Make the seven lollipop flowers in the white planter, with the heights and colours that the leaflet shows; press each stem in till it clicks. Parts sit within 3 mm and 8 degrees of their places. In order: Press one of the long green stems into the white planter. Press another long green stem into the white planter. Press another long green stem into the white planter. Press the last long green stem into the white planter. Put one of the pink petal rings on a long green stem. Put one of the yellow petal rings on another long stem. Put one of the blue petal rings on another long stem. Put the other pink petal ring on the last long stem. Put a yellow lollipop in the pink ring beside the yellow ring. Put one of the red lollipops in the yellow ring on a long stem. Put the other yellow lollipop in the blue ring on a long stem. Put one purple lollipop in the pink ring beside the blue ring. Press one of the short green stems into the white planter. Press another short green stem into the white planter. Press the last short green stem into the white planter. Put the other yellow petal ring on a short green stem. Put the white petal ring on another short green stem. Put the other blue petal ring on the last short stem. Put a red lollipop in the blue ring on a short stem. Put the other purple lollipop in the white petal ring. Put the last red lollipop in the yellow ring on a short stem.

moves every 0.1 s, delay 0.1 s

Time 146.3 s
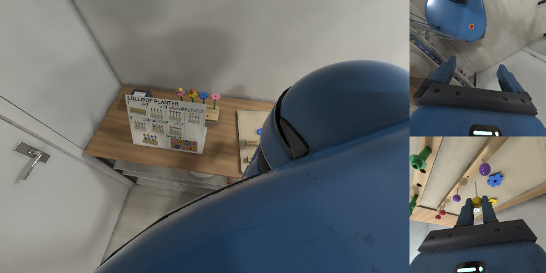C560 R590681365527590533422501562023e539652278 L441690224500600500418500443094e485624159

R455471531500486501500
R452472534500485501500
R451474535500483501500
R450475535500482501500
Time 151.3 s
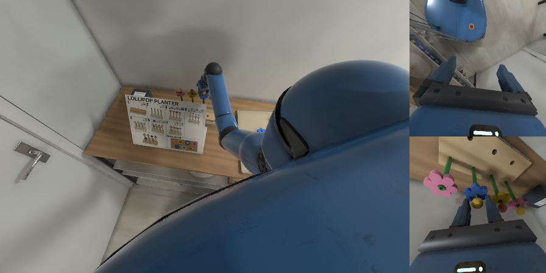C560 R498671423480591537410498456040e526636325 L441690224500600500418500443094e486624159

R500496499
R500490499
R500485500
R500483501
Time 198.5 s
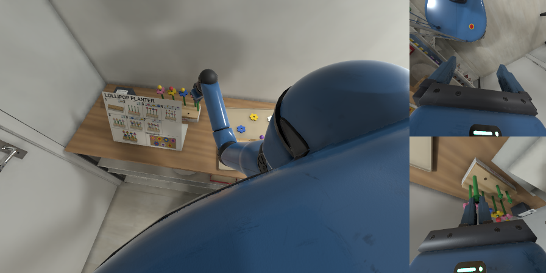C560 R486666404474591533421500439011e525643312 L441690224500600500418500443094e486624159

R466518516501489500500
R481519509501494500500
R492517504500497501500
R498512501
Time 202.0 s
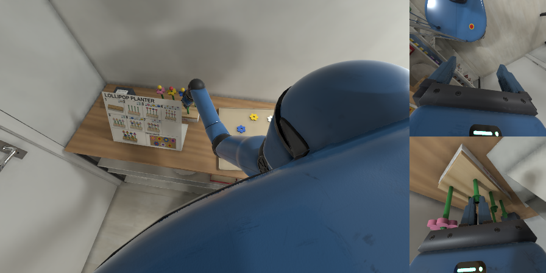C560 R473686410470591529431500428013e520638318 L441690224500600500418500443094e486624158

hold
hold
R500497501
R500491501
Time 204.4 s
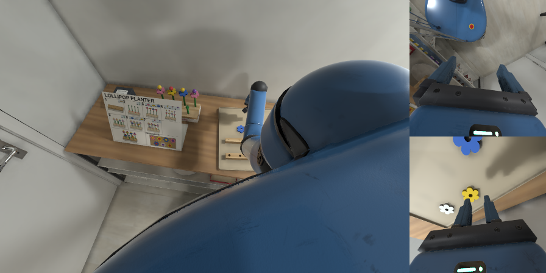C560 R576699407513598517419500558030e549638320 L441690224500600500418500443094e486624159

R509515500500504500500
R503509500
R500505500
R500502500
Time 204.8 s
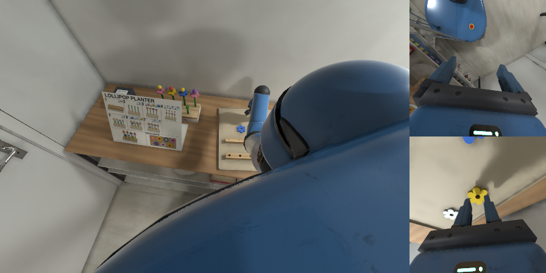C560 R580705407513598517422500563030e551637321 L441690224500600500418500443094e486624159

hold
R500500500
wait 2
R500501501500500500532
R500503502
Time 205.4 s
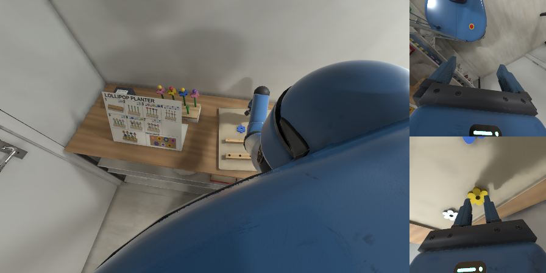C560 R580706407513598517422500563030e551637321 L441690224500600500418500443094e486624159

R500507501
R499511500
R500513500
R500512500
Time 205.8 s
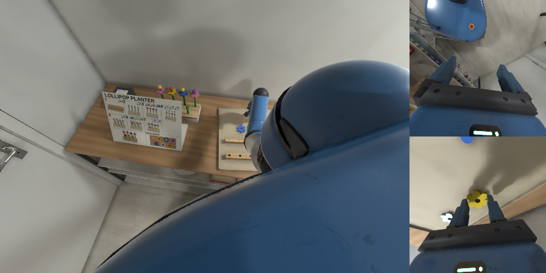C560 R580710408513598517422500563057e551636323 L441690224500600500418500443094e486624159

R500508500
R500505500
hold
hold
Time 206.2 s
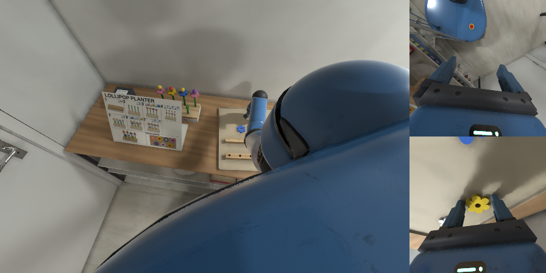C560 R580713408514598517422500563062e551636323 L441690224500600500418500443094e486624159

hold
R500500500500500500460
R500500500500500500460
R500500500500500500460
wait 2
R500499500500500500490
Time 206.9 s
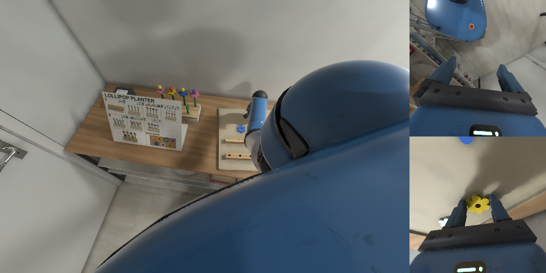C560 R580713408513598517422500563050e551636323 L441690224500600500418500443094e486624159

R500497500500500500490
R500493500500500500490
R496487500500499500500
R490481500500497500500
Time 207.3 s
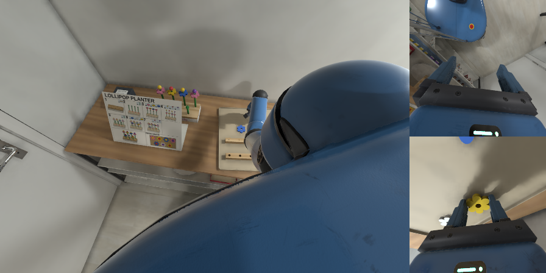C560 R580712408514598517422500563050e551636323 L441690224500600500418500443094e486624159

R478477500500495500500
R464475499500491500500
R452474499500488500500
R443476499500486500500
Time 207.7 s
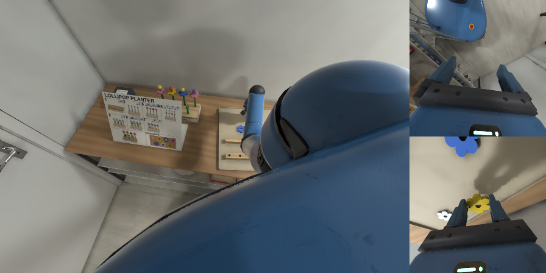C560 R568701408512598519416500554050e544640318 L441690224500600500418500443094e486624159

R438478500500484500500
R437480499500483500500
R437480498500482500500
R437479498500481500500
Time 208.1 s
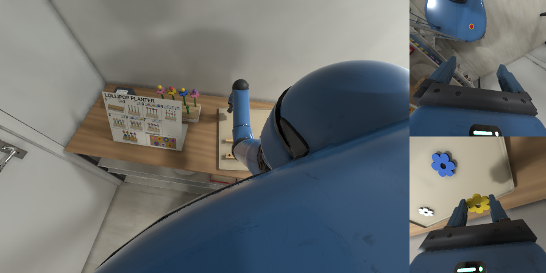C560 R541691407508597521405500532050e536642315 L441690224500600500418500443094e486624159

R438475499500481500500
R440471499500482501500
R441469499500482501500
R441468499500482501500
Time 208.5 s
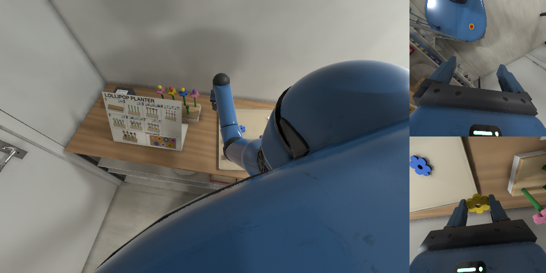C560 R515679407501597523400500505050e528640317 L441690224500600500418500443094e486624159

R442472499499483500500
R441479500499483500500
R445491501499483500500
R453502502499486500500
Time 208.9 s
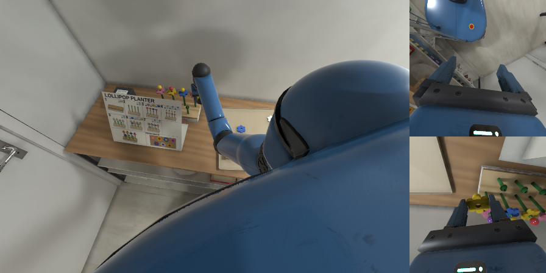C560 R489669406496598522402500478050e517635323 L441690224500600500418500443094e486624159

R466510502500490501500
R480514501500493501500
R491514501
R497510501
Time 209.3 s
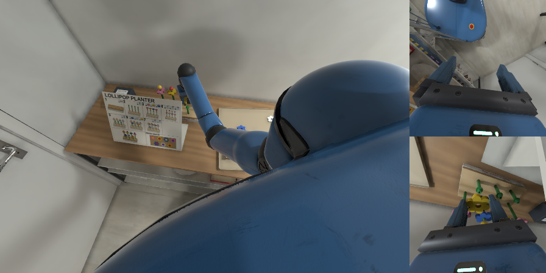C560 R476673407492598520407500464050e513633325 L441690224500600500418500443094e486624159

R500507500
R501505499
R501504500
R500502500
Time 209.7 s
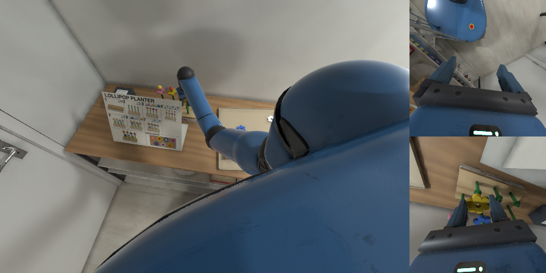C560 R475677407492598520407500464050e513633324 L441690224500600500418500443094e486624159

hold
hold
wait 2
R500509500
R499518500
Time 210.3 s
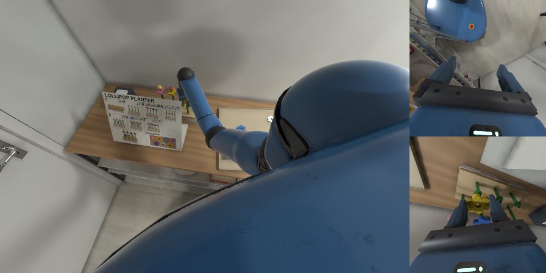C560 R475677407492598520407500465050e514633324 L441690224500600500418500443094e486624159

R499516500
R500509500
R500506500
R500507500
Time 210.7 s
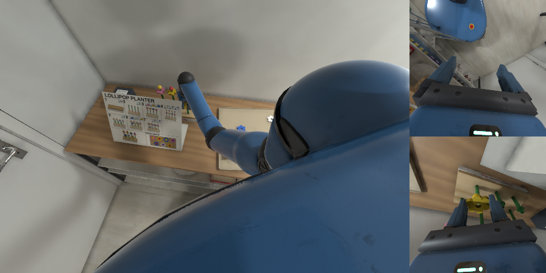C560 R475683407492598520407500465050e514634323 L441690224500600500418500443094e486624158

R500508499
R500508499
R500505500
R501502500
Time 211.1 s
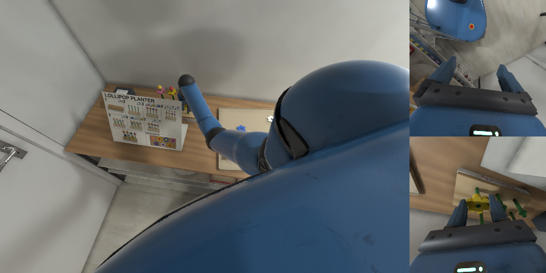C560 R475687407492598520406500465050e514634323 L441690224500600500418500443094e486624159

hold
hold
R500501500500500500513
hold
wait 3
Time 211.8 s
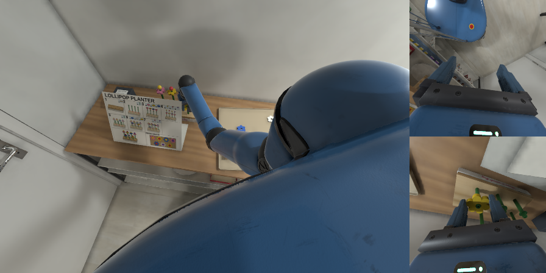C560 R475687407492598520407500465050e514634323 L441690224500600500418500443094e486624159

hold
hold
hold
R500498500
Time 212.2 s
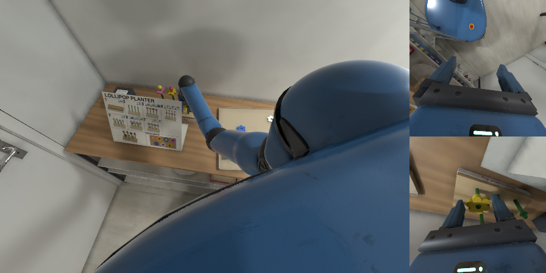C560 R475687407492598520407500465063e514634323 L441690224500600500418500443094e486624158

R500493500
R502487500
R509481499499498500500
R520477499499496499500
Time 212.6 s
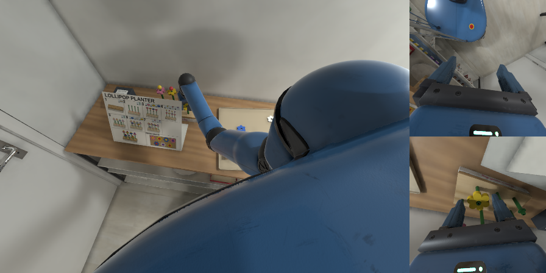C560 R477682407492598520407500463063e515634323 L441690224500600500418500443094e486624159

R538478498498494499500
R553481497496492499500
R563486497496490498500
R568491498496489497500
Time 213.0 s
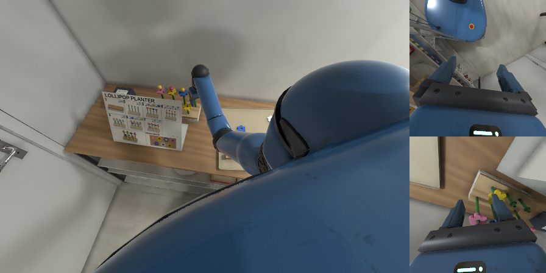C560 R498674406492599515412500453063e524636323 L441690224500600500418500443094e486624159

R570496498496489497500
R570499499496489497500
R570502499496489497500
R571503499496489497500
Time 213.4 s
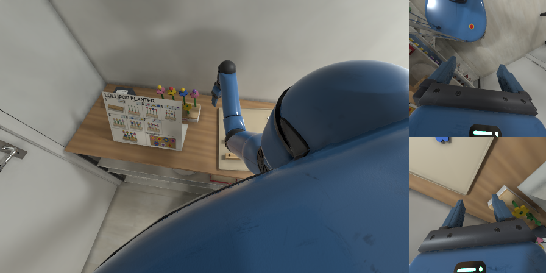C560 R528673405493599508421500438063e535637324 L441690224500600500418500443094e486624159

R571503498496489496500
R571502499496489496500
R571501499497489496500
R570502498497490496500
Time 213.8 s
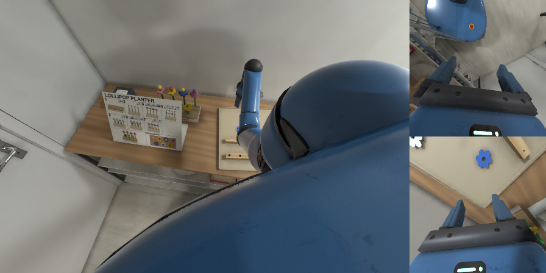C560 R560674404497600502433500426063e547634327 L441690224500600500418500443094e486624159

R570504498497490496500
R570506498498489496500
R568511499498489496500
R565515500498490495500
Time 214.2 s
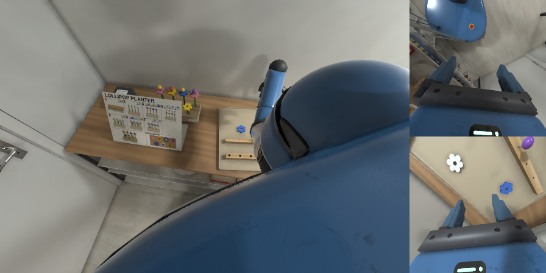C560 R590677403502600497446499416063e560628331 L441690224500600500418500443094e486624159

R555518500499492496500
R543520500499493497500
R528520500499495497500
R515517501
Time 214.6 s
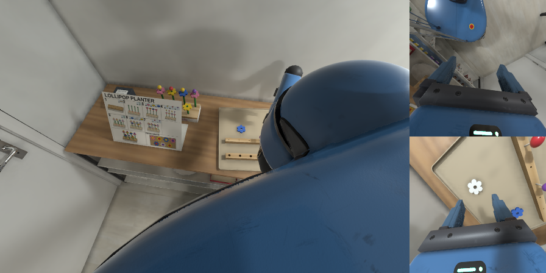C560 R608685403506600496454499411063e567622334 L441690224500600500418500443094e486624159

R506510501501499499500
hold
R500500500
hold
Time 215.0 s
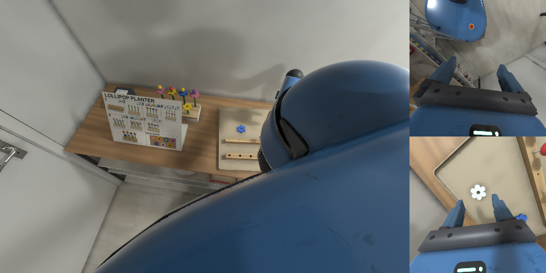C560 R611688403507600496456500410063e570620335 L441690224500600500418500443094e486624159

L500500500
R499505500e499505500 L500505500e500505500
R499513500e499513501 L500513500e500513500
R500520500e500519501 L500520500e500519500
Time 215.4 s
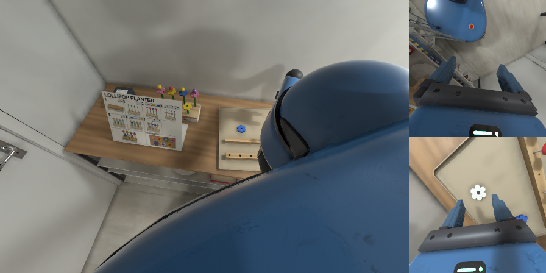C560 R611689403507600496456500410063e570620335 L441690224500600500418500443094e486624159

R500524501e500519501 L500524500e500521500
R500524501e500519501 L500524500e500521500
R500521500e500520501 L500521500e500521500
R500519500e500521500 L500519500e500521500
